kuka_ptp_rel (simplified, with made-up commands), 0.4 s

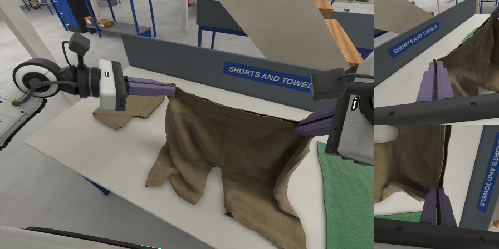R joints 159 44 -134 141 -86 64 9, 395 -204 1113, 53 -6 -85, 82 -22 53, 3. L joints 29 56 -19 125 -91 50 -19, 481 112 1118, 48 -80 -36, -86 -50 -6, 4. Torso joints 400. Base. Head 9 49. Camera 148 12 1366, 65 10 -75, 15 -99 0

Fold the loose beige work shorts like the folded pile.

R: PTP_REL {A1 2.52, A2 0.65, A3 1.91, A4 -2.38, A5 5.19, A6 2.16, A7 -4.26}
R: GRIP(2.1)
L: PTP_REL {A1 4.17, A2 -0.06, A3 0.07, A4 -0.01, A5 0.92, A6 2.51, A7 2.75}
L: GRIP(0.0)
SET_torso({t1 -22.5})
